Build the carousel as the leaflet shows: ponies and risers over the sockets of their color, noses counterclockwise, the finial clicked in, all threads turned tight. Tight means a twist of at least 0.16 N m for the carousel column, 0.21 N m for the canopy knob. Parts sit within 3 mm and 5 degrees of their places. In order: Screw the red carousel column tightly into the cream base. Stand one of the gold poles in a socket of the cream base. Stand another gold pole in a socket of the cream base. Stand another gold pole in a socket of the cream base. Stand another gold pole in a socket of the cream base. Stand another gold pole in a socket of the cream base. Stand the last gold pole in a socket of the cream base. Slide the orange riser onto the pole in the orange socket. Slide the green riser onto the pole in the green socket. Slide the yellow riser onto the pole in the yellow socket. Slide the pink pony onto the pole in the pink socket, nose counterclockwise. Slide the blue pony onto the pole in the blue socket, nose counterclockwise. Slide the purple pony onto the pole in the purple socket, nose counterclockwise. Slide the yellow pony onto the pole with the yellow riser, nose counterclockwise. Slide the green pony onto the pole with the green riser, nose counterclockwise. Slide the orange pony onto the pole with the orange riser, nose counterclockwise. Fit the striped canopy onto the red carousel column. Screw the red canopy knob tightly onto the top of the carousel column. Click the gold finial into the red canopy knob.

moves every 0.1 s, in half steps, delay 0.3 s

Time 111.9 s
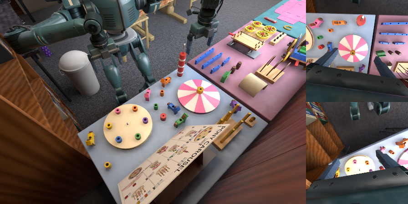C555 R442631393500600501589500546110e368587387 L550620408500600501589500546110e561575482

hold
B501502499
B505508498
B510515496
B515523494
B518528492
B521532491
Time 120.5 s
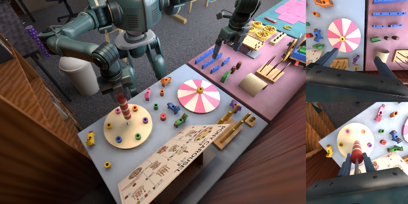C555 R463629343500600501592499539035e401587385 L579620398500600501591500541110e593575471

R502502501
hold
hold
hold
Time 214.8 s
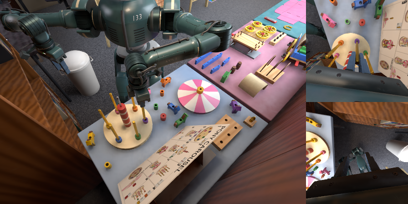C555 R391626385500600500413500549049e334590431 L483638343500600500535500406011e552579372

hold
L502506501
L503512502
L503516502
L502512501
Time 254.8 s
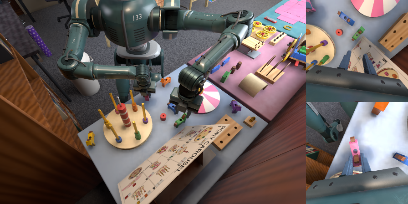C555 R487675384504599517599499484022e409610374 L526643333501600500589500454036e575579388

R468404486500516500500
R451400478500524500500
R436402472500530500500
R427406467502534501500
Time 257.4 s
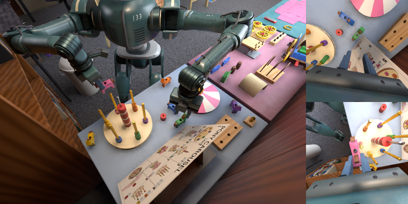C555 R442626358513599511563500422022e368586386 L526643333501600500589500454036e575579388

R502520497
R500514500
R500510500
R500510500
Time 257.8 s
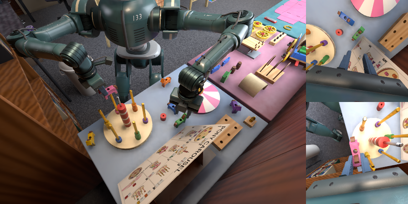C555 R444631355513599510562500422022e371589384 L526643333501600500589500454036e575579388

R500516500
R500520500
R500530500
R497542500
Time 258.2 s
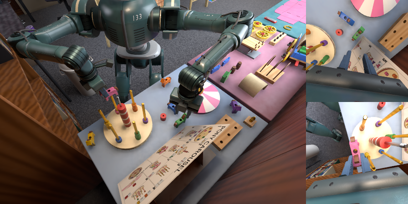C555 R444634355513599510562500422022e370590384 L526643333501600500589500454036e575579388

R497556500
R500564500
R502576501
R500582500
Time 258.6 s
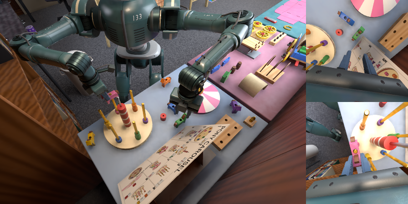C555 R443642355513599510562500421022e369594384 L526643333501600500589500454036e575579388

R500578500
R500568500
R500556500
R500542500
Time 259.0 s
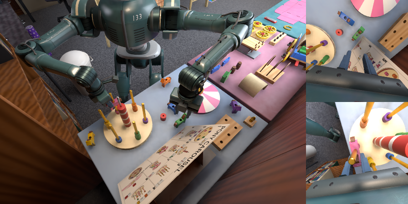C555 R444659355513599510562500422022e369602384 L526643333501600500589500454036e575579388

R500528500
R500518500
hold
hold
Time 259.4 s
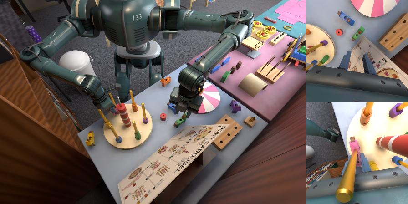C555 R444668355513599510562500422022e369607384 L526643333501600500589500454036e575579388

hold
R500504500502500501513
hold
R500502500500500500500
hold
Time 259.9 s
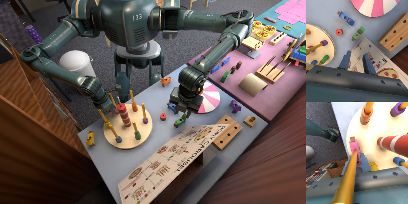C555 R444669355513599511562500422025e370607384 L526643333501600500589500454036e575579388

R500492500 L500502503500496500506
R500480500 L501506508503488500500
R500458500 L500512520504472498500
R500432500e498460499 L499518532506456499500e505498506
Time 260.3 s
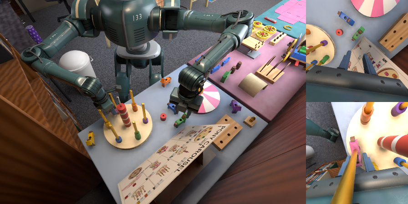C555 R444669355513599511562500422035e369607384 L526643333501600500589500455041e575579388

R491422496500504500500 L499526544507440498500e512496514
R476428485499512502500 L500530553508426499500e517500518
R449444472498524503500 L497534558510420500500
R418458459498538506500 L495536559510418503500
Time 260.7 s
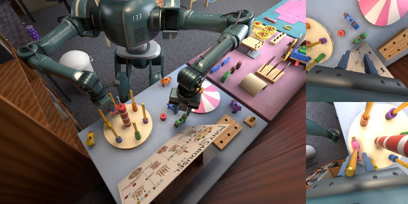C555 R443657355513599510561500421035e369601384 L526647339501600504599500483042e577579390

R397470460498550506500 L495534556510422503500
R386476472498560509500 L496530549509428504500
R382482494497564510500 L496528542506442505500e526528525
R383484519499566512500 L498526533505460504500
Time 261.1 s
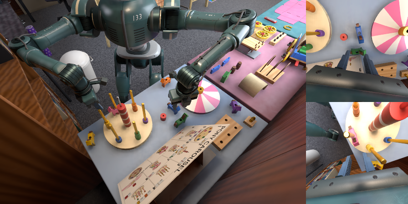C555 R431648348512599506544501410035e364597388 L525653350497599510594499533042e580581393

R391484545500564510500 L499526522503478502500
R403484565501560508500 L500528510
R421488571501550508500 L499524504
R441494568502536507500 L499514502
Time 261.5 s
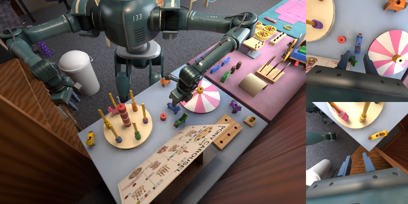C555 R406644348506600501499501400035e351594399 L524659358490599512576499565042e585586398

R462502554502520504500 L500504500
R477512538
R488514519
R495508506503500500500
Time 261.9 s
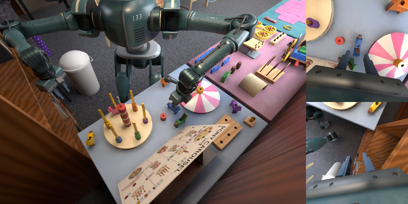C555 R390642363501600500466500406035e338595418 L524663359490599512575499566042e585588398

hold
hold
hold
L500512500
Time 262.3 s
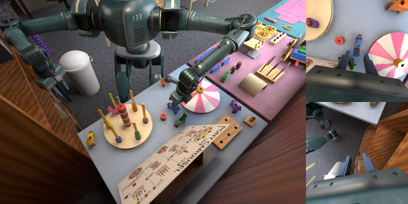C555 R388644366501600501465501406035e337595421 L524663359490599512575499566042e586588398

L500526500
L499546502
L499556502
L500550500e497526490
L501536498e499524494
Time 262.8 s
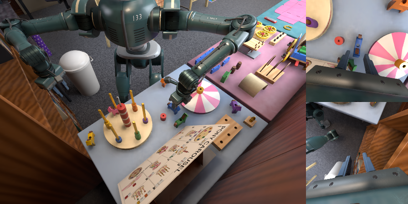C555 R389644366501600501465501406035e337595421 L524666359490599513575499566042e585589397

Re499496502 L500518500
hold
hold
L502502501500500500460
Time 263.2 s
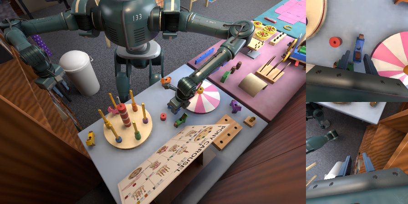C555 R389644366501600501465502406035e337595421 L524676359490599513575499566042e584593395

L500500500500500500460
L500500500500500500460
hold
hold
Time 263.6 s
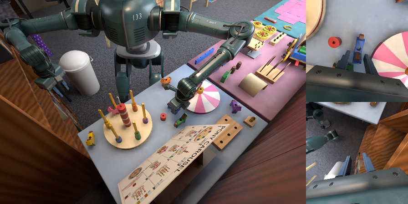C555 R389644366501600501465501406035e337595421 L524676359490599512575499566042e584593395

hold
L500500500500500500468
hold
hold
hold
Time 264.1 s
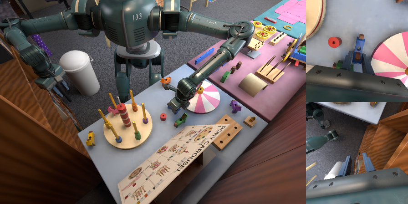C555 R389644366501600501465501406035e337595421 L524676359490599512575499566022e584593395

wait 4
L500486500
L500468497
L496444489500498500500
L490426480500496500500
L480412460500492500500
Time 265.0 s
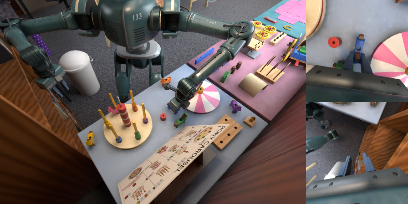C555 R389644366501600501465501406035e337595421 L524674359490599512575499566021e585592396

L472410441500490500500
L460414427501486498500
L449418422500484500500
L439424421500482500500e430460447
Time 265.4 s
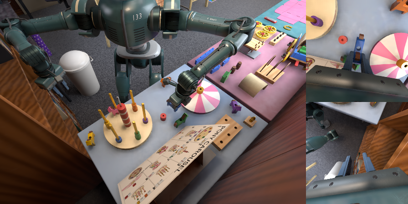C555 R389643366501600501465501406035e337595421 L521658353489599512572500569021e582587393

L431430425500482500500e423462449
L423432432500480500500e416464452
L414434438497480500500
L408436449497480500500
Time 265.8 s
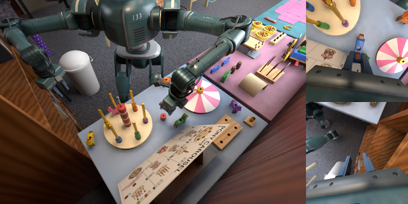C555 R389644366501600501465501406035e337595421 L510642337489599511564499577021e568579382

L402438461500480500500
L398440473500478500500
L393444482500480500500e402474484
L396456492499482502500e407476490
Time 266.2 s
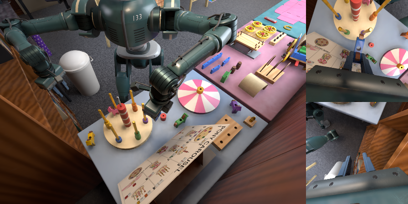C555 R389643366501600501465501406035e337595421 L492628325487599509552499586021e548573373

L403472499499484502500
L419500504499490502500
L440526507500496500500
L468536503
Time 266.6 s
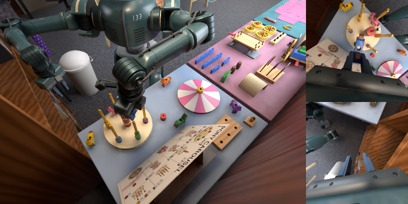C555 R389644366501600501465501406035e337595421 L470617321486599507539499592021e529569370

L489532502
L498520499
hold
L500502500
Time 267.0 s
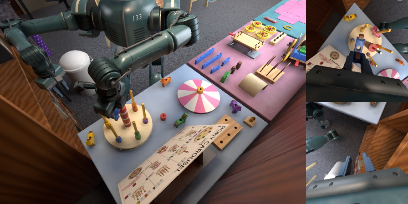C555 R389644366501600501465502406035e337595421 L460621322486599507536498593021e523571369

hold
hold
hold
L497506490
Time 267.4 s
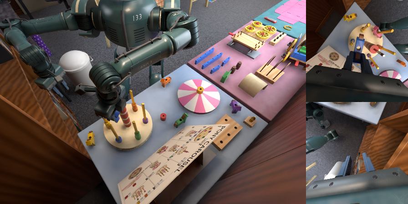C555 R389644366501600501465501406035e337595421 L459624322486599507536499593021e523572369

L493512482
L489520474
L490524473497500500500
L494526481
L497524490
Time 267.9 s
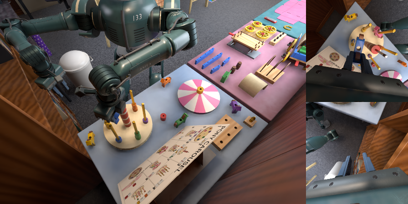C555 R389644366501600501465501406035e337595421 L459626320486599507536499593021e520575368

L500518497
L500514500
L500510500
L500510500
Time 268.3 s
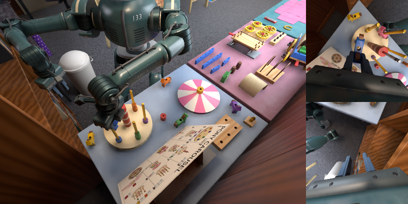C555 R389643366501600501465501406035e337595421 L457631316486599506536500593021e518578367

L500514500e498500499
L500520500
L499530502
L500544500
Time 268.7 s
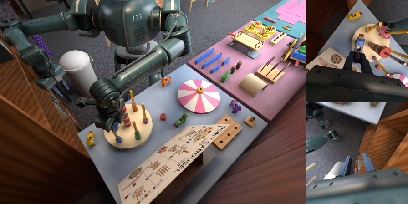C555 R389644366501600501465501406035e337595421 L457633316486599506536500593021e518579366

L500556500
L500566500
L500576500
L500582500e496536492
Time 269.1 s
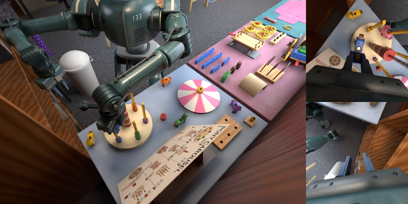C555 R389644366501600501465501406035e337595421 L457641316486599506536500593021e519582365

L501576498e492530494
L498566499
L498554499
L500542500
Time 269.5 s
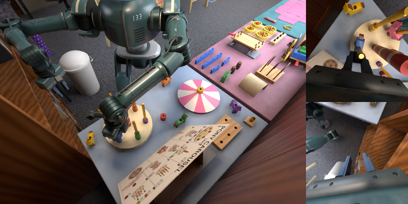C555 R389643366501600501465501406035e337595421 L457657316486599506536499593021e518590364

L500526500
L500516500
hold
hold
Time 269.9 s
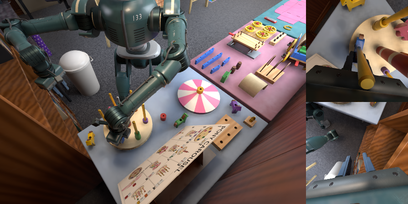C555 R389644366501600501465501406035e337595421 L457667316486599506536500593021e518595364

L500504500
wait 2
L500504500500500500513
hold
R500500500
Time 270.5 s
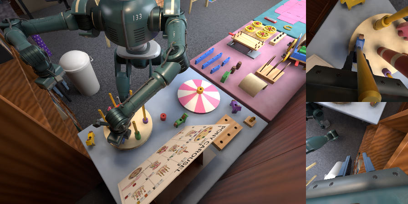C555 R389643366501600501465501406035e337595421 L457668316486599506536500593021e518595364

hold
L500490500
L501478498
L501454498
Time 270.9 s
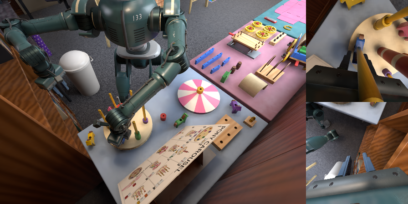C555 R389644366501600501465501406035e337595421 L457669316486599506536500593034e518596364

L502426501
L503404502e510446507
L511400506500502500500e514444508
L524406508500506500507e524450508
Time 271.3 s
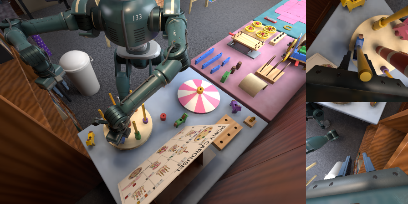C555 R389644366501600501465502406035e337595421 L458660316486599506536500593034e519591364

L537416510503510500500e534456511
L552428514501514498500
L563438520500518500500
L578452523500520500500
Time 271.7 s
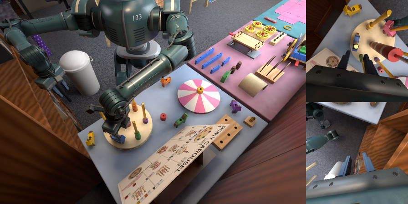C555 R389643366501600501465501406035e337595421 L462640318486599506540500592041e524580366

L592462527500524500500
L603476530501526498500e590484530
L612484531501530498500e594490535
L618494533503532500500e596502539
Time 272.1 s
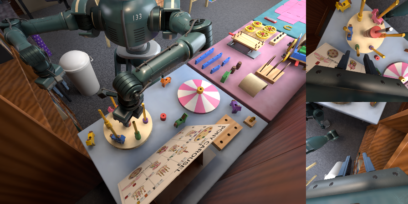C555 R389644366501600501465502406035e337595421 L478629322487599508553500585041e540574370

L620502533502532501500e595510544
L623512533500532500500
L622516534501532498500
L622518534501530498500
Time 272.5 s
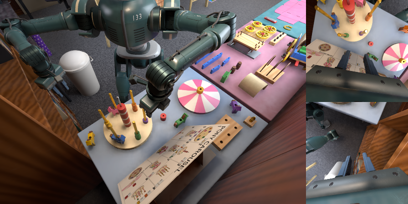C555 R389644366501600501465502406035e337595421 L502627329489599511570500571041e560574378

L620520533501530498500e571524556
L619522535501532498500e564524558
L619522535501532498500e559526562
L622522534501532498500e555530564
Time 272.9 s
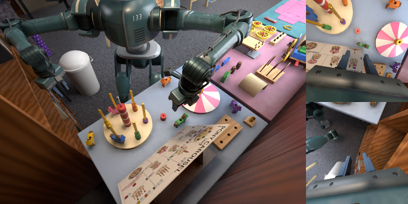C555 R389643366501600501465502406035e337595421 L527631337491599513584500554041e577579390

L620520533501532498500e547530560
L620520533501532498500e541528561
L622520534500532500500
L620522533500532500500
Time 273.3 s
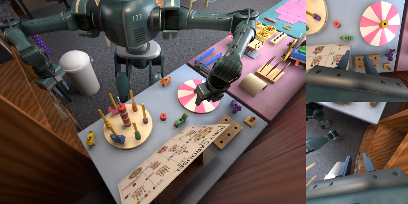C555 R389643366501600501465501406035e337595421 L552635344495599515594500533041e588586403

L620526533501532498500
L614530531501530498500
L601534529501526498500
L586540525501520498500
